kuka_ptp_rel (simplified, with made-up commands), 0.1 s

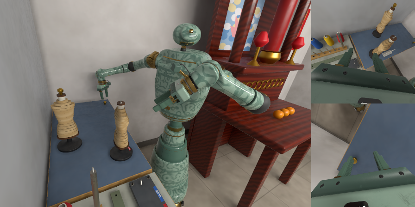R joints -25 67 23 81 109 -102 -103, 267 -617 906, -5 13 -99, 90 44 1, 60. L joints 76 62 -50 103 120 -78 10, 537 245 1236, 48 -59 -64, -77 -63 1, 58. Torso joints 405. Base. Camera 946 592 1485, -69 -60 -42, -68 73 8

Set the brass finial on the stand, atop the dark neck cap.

R: PTP_REL {A1 0.47, A2 -1.09, A3 0.66, A4 -1.85, A5 -2.96, A6 1.55, A7 -5.05}
